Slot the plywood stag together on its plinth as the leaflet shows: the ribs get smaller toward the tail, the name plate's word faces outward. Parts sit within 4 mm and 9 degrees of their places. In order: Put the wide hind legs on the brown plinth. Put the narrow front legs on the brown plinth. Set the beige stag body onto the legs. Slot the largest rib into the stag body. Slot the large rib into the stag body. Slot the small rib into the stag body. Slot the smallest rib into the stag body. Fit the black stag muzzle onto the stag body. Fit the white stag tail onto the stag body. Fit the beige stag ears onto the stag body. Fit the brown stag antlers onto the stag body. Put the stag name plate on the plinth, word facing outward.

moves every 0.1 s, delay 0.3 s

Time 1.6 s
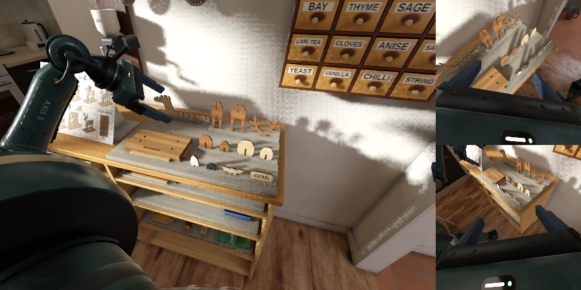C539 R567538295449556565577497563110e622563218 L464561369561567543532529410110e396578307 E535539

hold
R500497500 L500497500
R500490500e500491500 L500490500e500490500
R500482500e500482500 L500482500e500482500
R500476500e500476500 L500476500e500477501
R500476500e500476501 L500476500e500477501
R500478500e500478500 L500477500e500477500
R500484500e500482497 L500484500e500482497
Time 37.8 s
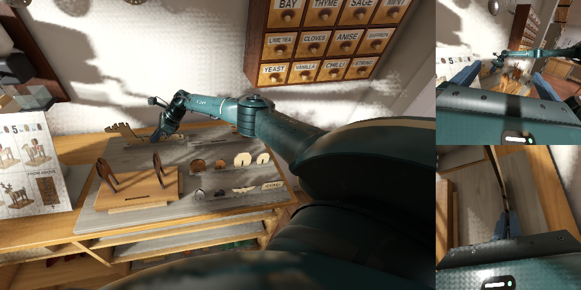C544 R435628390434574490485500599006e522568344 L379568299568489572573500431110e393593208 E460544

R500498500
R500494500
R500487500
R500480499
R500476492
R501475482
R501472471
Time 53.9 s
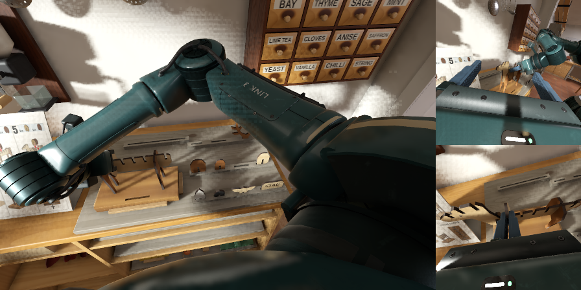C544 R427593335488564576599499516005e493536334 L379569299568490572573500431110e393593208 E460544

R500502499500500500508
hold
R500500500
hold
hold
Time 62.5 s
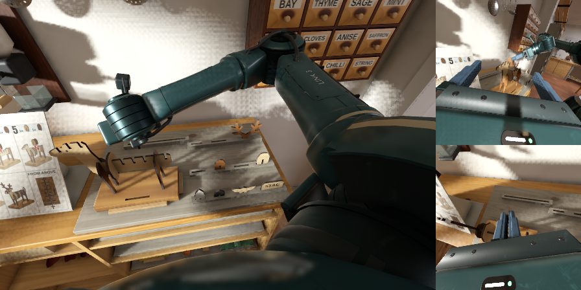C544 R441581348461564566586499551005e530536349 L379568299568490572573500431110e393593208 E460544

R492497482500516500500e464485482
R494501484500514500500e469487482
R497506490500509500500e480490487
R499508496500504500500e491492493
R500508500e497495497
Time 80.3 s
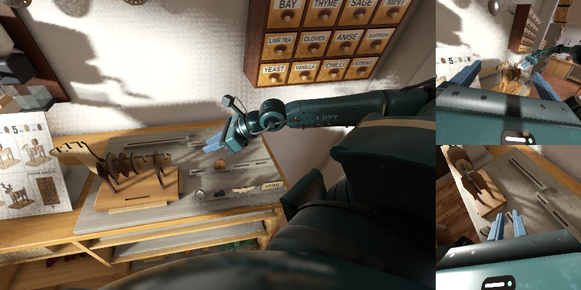C544 R492603355426565517522500598020e601546321 L379569299568489572573500431110e393594208 E460544

R514515503500483500500
R510514502500486501500
R506514500500491500500
R502512500
R501509500
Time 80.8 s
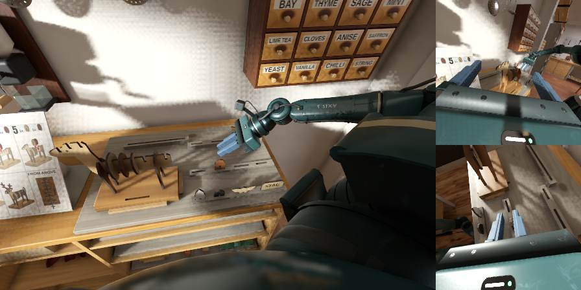C544 R501611358424565495492499600020e600546321 L379569299568490572573500431110e393594208 E460544

R500504500
hold
hold
hold
R500506500
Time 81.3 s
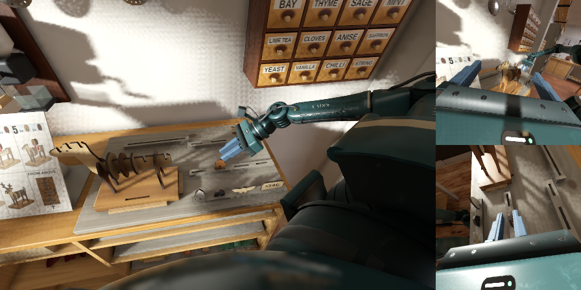C544 R503616358425565488484499599020e598546324 L379569299568490572573500431110e393594208 E460544

R500512500501499501500
R500515500
R500513500
R500509500
hold
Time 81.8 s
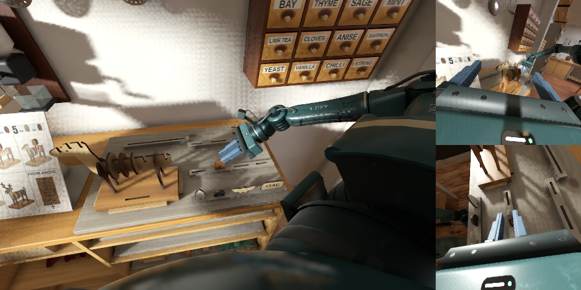C544 R503619358424564488484499599020e597546325 L379569299568490572573500431110e393594208 E460544

R500501500
hold
R500500500500500500480
hold
hold
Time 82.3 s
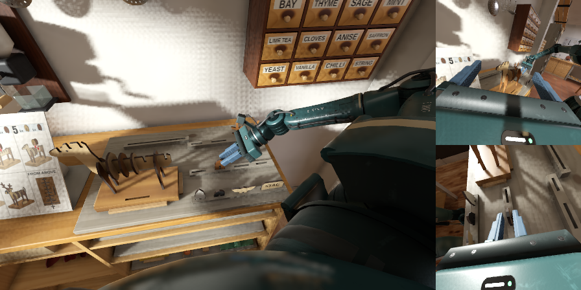C544 R503622358424564488484498599020e595546327 L379569299568490572573500431110e393594208 E460544

hold
hold
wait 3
R500498500
R500495500
R500490500
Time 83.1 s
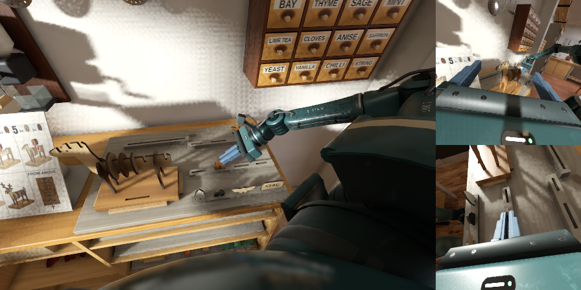C544 R503622358424564488484498599005e595546327 L379569299568490572573500431110e393594208 E460544

R500487500500501500500
R497486502500508499500
R493486503500514499500
R489483503500518500500
R486481503500518501500
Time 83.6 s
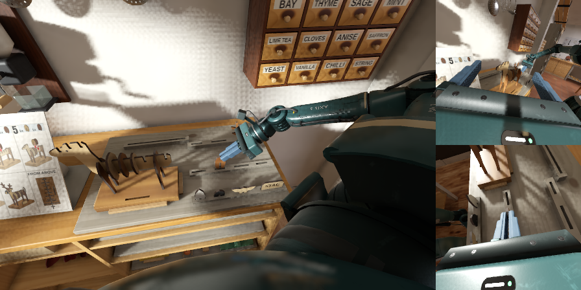C544 R503619358424564489484498599005e597546325 L379569299568489572573500431110e393594208 E460544

R484480502499517501500
R483480501499516500500
R482480500500515500500
R480480499500514500500
R480480499500514500500
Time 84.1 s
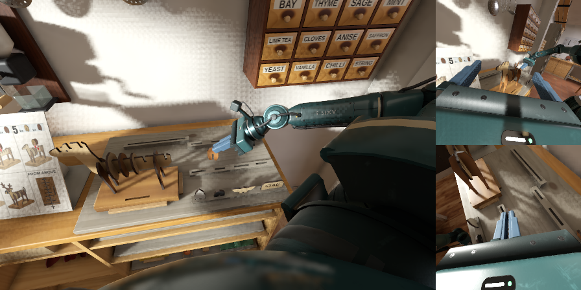C544 R496609359425565513516499599005e600546321 L379569299568489572573500431110e393594208 E460544

R478479499500515500500
R475478497500517500500
R473476495500519501500
R473477494500520501500
R472478492499519500500
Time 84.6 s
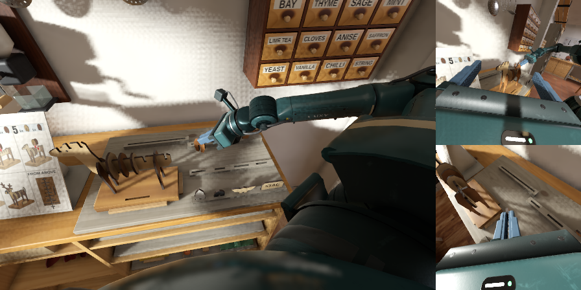C544 R485598359431565532541498591005e596545326 L379569299568490572573500431110e393594208 E460544

R472480490499519500500
R472481488500519500500
R472483487500519500500
R472485485500519500500e429482518
R473487484500519500500e426481510
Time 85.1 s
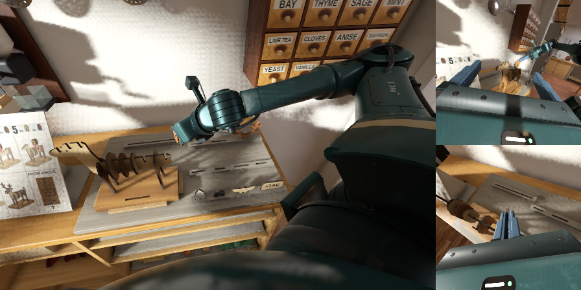C544 R470586354445564553569499572005e576540341 L379569299568490572573500431110e393594208 E460544

R475490483501519500500e429486504
R477493482500519500500e435493499
R481497483500518500500e440498493
R484499484500518500500e446495489
R488503487500516500500e456490487
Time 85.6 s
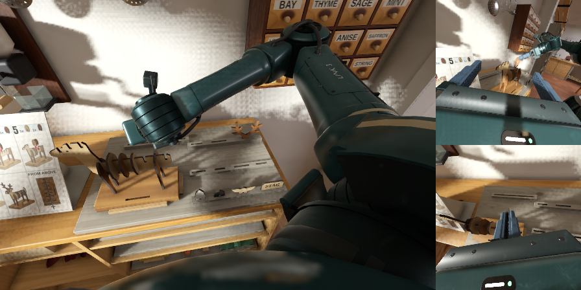C544 R456579346466564569589500545005e540533349 L379569299568489572573500431110e393594208 E460544

R491506489500514500500e465488487
R495509493500509500500e477492490
R498510497e489496495
R500508500e497496498
Re499493498
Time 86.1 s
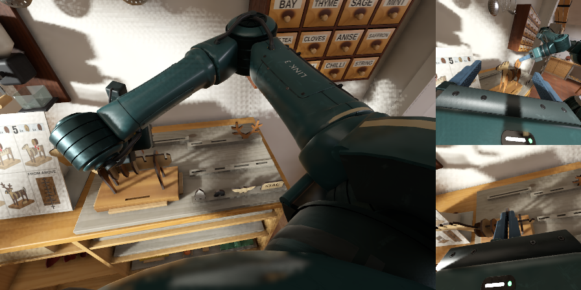C544 R449580338487564576599500517005e514529344 L379569299568489572573500431110e393594208 E460544

hold
hold
hold
R499502500500500499500e497498498
R499505500e496495497
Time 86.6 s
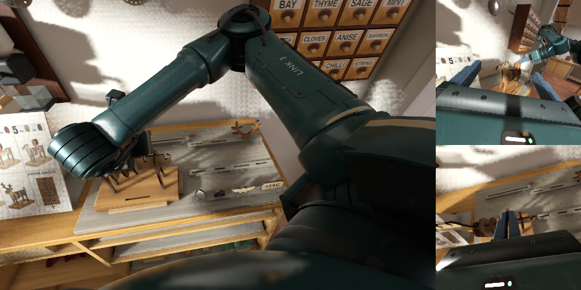C544 R449583338488564576599500516005e511526342 L379569299568489572573500431110e393594208 E460544

R499506500e497493497
R500507500e497495497
R500508500e497499498
R500510500
R500510500
R500509500
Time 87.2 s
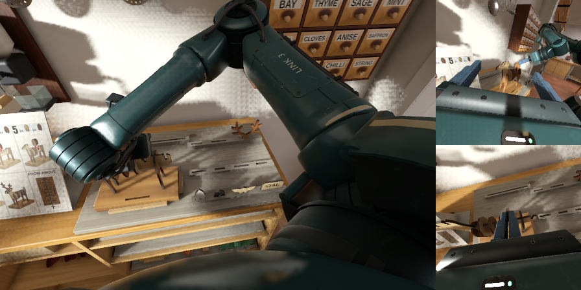C544 R448585338488564576599499516005e509524341 L379569299568489572573500431110e393594208 E460544

R500507500
R500506500
hold
hold
hold
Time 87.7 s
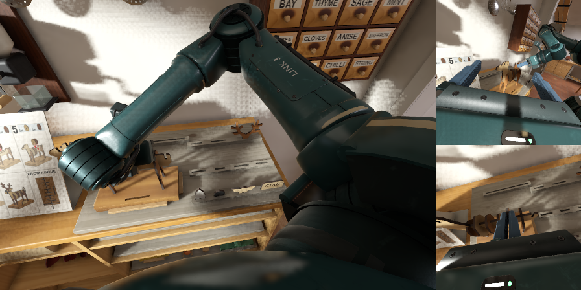C544 R448589338488564576599499516005e508526341 L379568299568490572573500431110e393594208 E460544

R500506500
R500511500
R500514500
R500514500
R500510500
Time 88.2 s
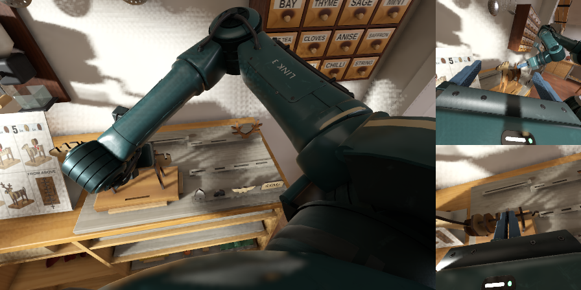C544 R448592338488564576599499516005e508527341 L379568299568490572573500431110e393594208 E460544

R500505500500500500510
R501502500500500500508
hold
hold
hold
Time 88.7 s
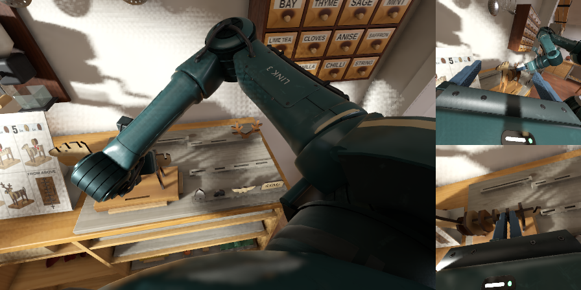C544 R448597338488564576599499516012e506530341 L379568299568490572573500431110e393594208 E460544

hold
R500498499
R500496498
R500493496
R500491496500499500500
R501489496499493499500
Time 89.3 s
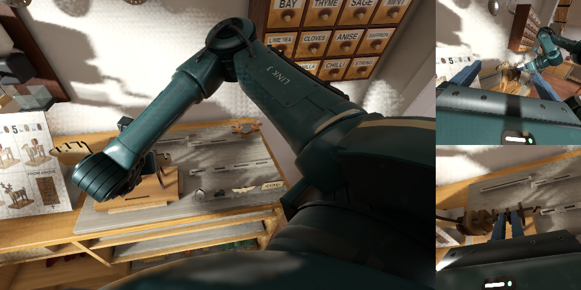C544 R448596338488564576599499516013e506531341 L379568299568490572573500431110e393594208 E460544

R502489498498486497507
R506489503497482496500
R510489508497482496500e539484510
R516492513497482496500e548486510
R521495515497482495500
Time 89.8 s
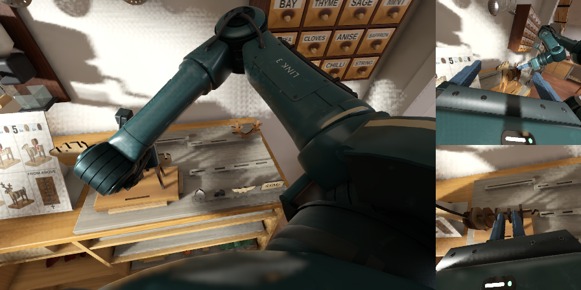C544 R449591336480566573596497529019e510527342 L379568299568489572573500431110e393594208 E460544

R527500515496482495500
R530504515496482496500
R532508512497482496500
R533511508497482496500
R532514503497482496500
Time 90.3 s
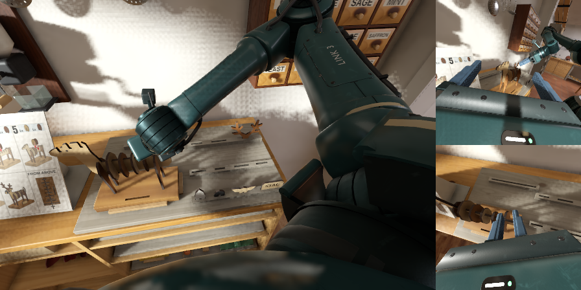C544 R460589343464572559580492559020e536522347 L379569299568489572573500431110e393594208 E460544

R532517500497481496500e562528484
R532518497497481496500e558533479
R532520495497482496500e553531475
R530520491498482496500
R529522488498482496500
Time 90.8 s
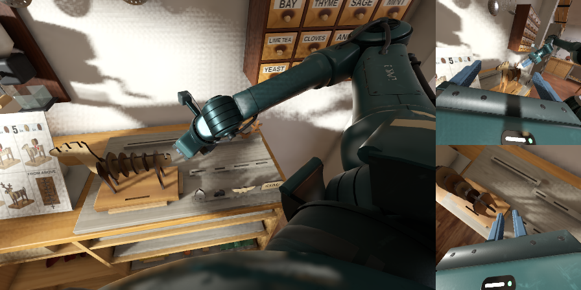C544 R477596346452578541556491583020e570531343 L379568299568489572573500431110e393594208 E460544

R527522486497481496500
R526523485497481496500
R524522486497482496500e519507481
R521521486497482495500e513503486
R518519486497481495500e508501492
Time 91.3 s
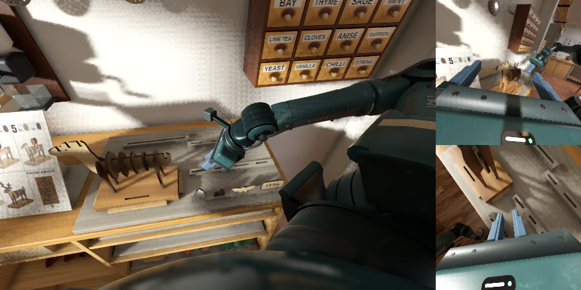C544 R492606340448583520525493597020e593543329 L378568299568490572573500431110e393593208 E460544

R515518487497482496500e504502496
R511516489498485497500e501500500
R508515491499488497500e498499504
R504513495499492498500
R502510499
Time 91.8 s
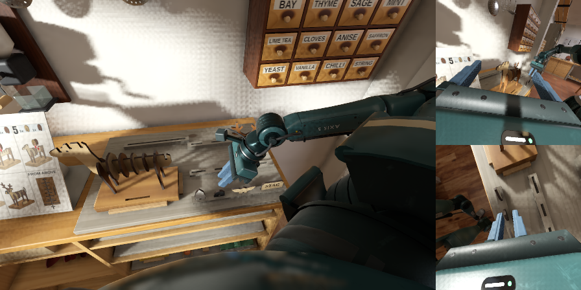C544 R502618333451587499493497600020e600546322 L379569299568490572573500431110e393594208 E460544

R501506500
R500502500
hold
hold
hold
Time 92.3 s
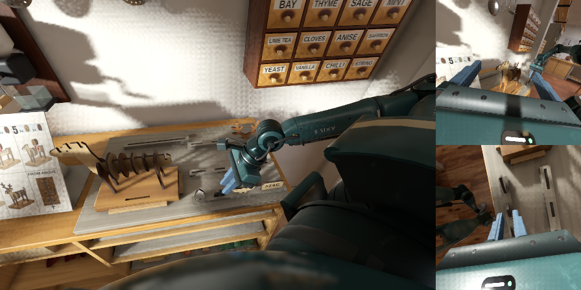C544 R504623331454588493484499599020e598546324 L379569299568490572573500431110e393594208 E460544

R500507500
R500513501499501499500
R500515501
R500513500499500500500
R501509500
R500504500
hold
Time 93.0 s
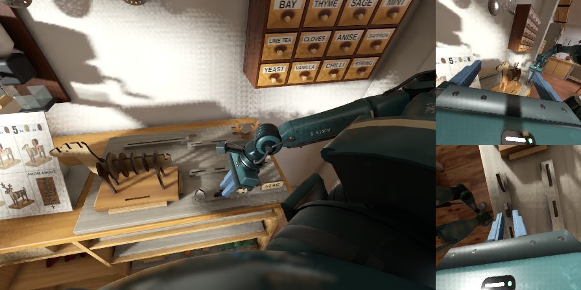C544 R504627332454589493484500599020e596546326 L379569299568490572573500431110e393594208 E460544

hold
R500500500
R500500500500500500480
hold
hold
hold
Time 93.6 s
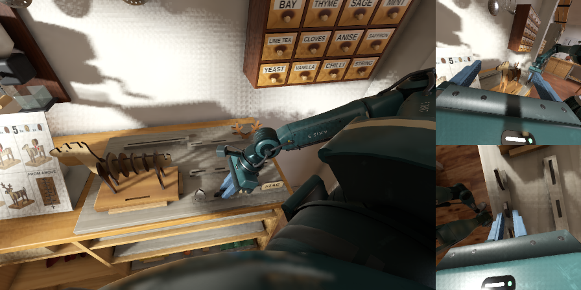C544 R504630332454589492484500599020e595546327 L379569299568490572573500431110e393594208 E460544

hold
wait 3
R500498500
R500495500
R500491500
R499488500500501500500
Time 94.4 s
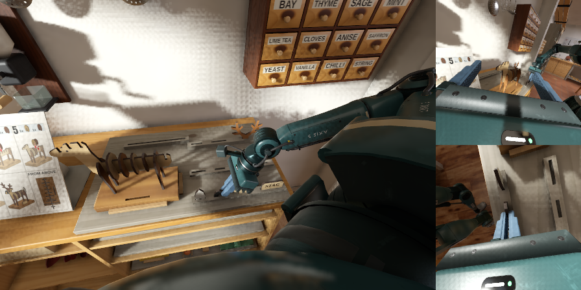C544 R504630332454589492484500599005e595546327 L379569299568490572573500431110e393594208 E460544

R495484501500508500500
R490480501500514500500
R482474501500517500500
R475468500500518500500
R468464500500519499500
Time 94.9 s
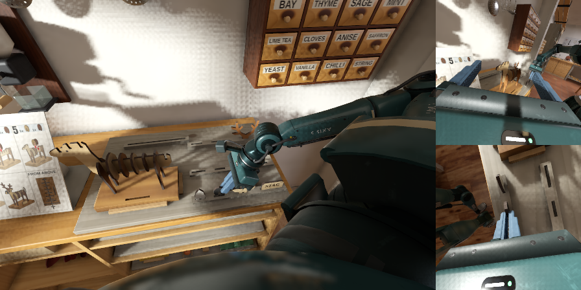C544 R503625332454589494489500599005e597546325 L379569299568490572573500431110e393594208 E460544

R464461500500519499500
R461461499500519500500
R460462499500519500500
R458463499500518500500
R457464500500518500500
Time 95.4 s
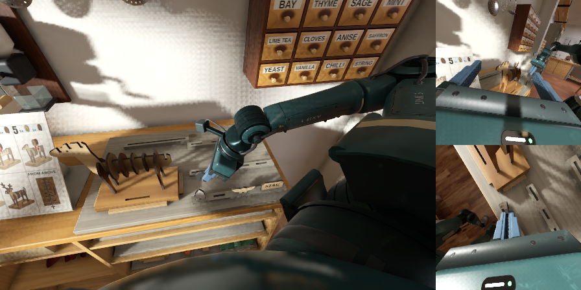C544 R489607332455589510521500598005e587542334 L379569299568490572573500431110e393594208 E460544

R456467500500519500500
R455469499501519500500
R453470499501519500500
R452472499500518500500
R450475499500518501500e438478490
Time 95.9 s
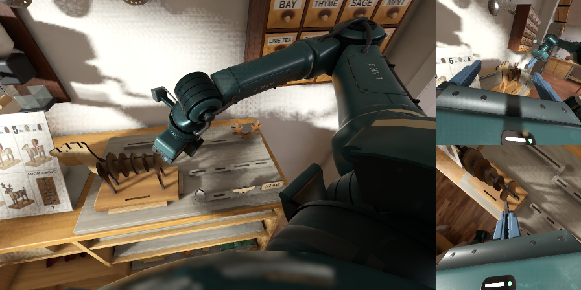C544 R467588332461589524552500585005e557530347 L379569299568490572573500431110e393594208 E460544

R449477498501518501500
R448480498501518500500
R447483498501518500500
R447489498501518500500
R448493498501518501500
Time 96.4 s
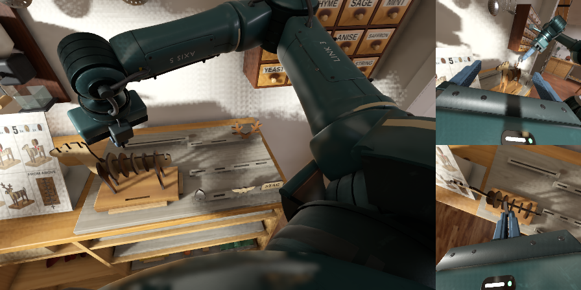C544 R441574331471589536578500563005e524519344 L379569299568490572573500431110e393594208 E460544

R453498498500518501500
R460503499501518501500
R470509499501516501500
R479513500501512501500
R489513501500506501500
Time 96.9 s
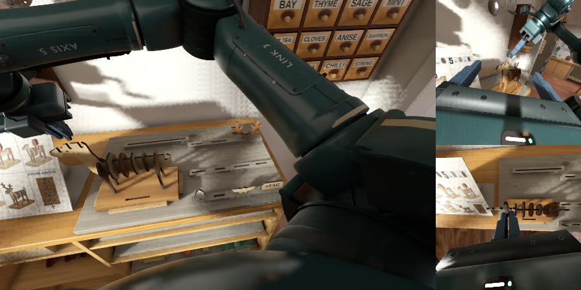C544 R414568329485589544594499533005e494517329 L379569299568490572573500431110e393594208 E460544

R496511501500502500500
R500506501
hold
R500501500
hold
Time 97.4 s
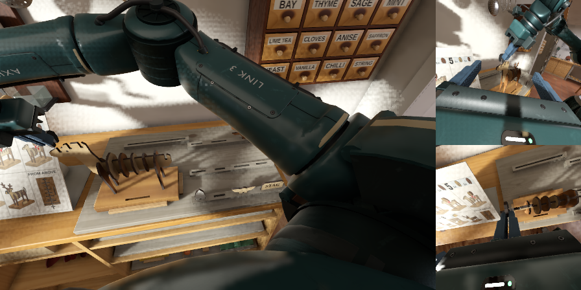C544 R405573329493588546599500516005e482522320 L379569299568490572573500431110e393594208 E460544

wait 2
R500502500
R500504499501500500500
R500507499
R500508499
R500511500
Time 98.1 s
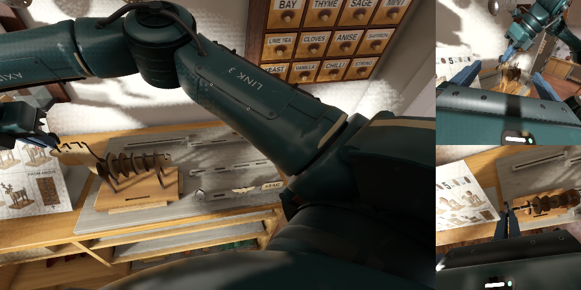C544 R405575329493588546599499516005e482523320 L379569299568490572573500431110e393594208 E460544

R500512500
R500510500
R500507500
hold
hold
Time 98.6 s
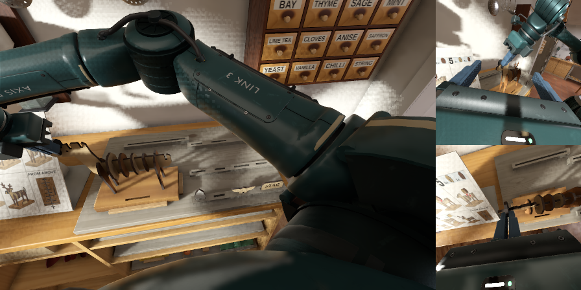C544 R405579329493588547599499516005e481525320 L379569299568490572573500431110e393594208 E460544

hold
R500503500
R500507500
R501507500
R500504500500500500510
R500502500500500500508
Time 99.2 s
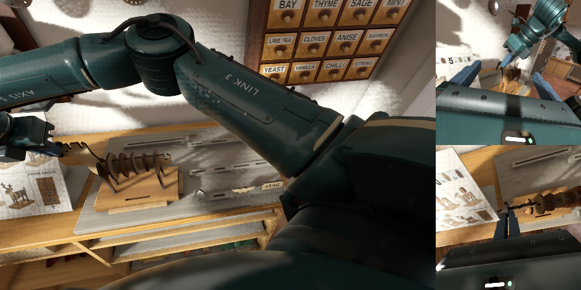C544 R404582329493588547599499516005e481526320 L379569299568490572573500431110e393594208 E460544

hold
hold
hold
hold
R500498500
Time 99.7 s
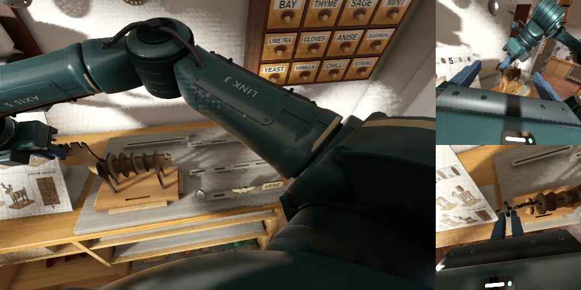C544 R405584329493588547599499516013e481527320 L379569299568490572573500431110e393594208 E460544

R500495499
R501490498
R501487497500499501500
R503486498501493502500
R507486500502486503507
R517488505503482504500
R526491508503481504500
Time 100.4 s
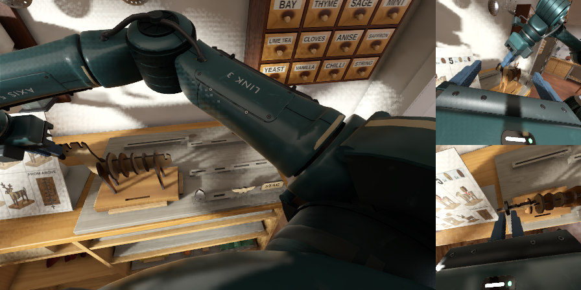C544 R405579328492588547598500517013e482525321 L379569299568489572573500431110e393594208 E460544

R535497509502482504500e549489533
R540502510502482504500
R543508510503482503500
R543512508503482503500
R543515506502482503500
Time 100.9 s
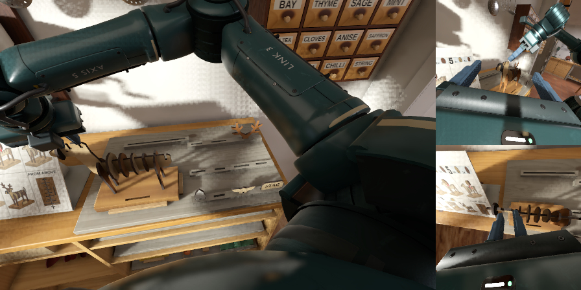C544 R417575331470584546588505548020e499519334 L379569299568489572573500431110e393594208 E460544

R543517504502482504500
R542518503502482504500
R541519502503482504500e562516506
R540521500503482503500
R539522498503482503500
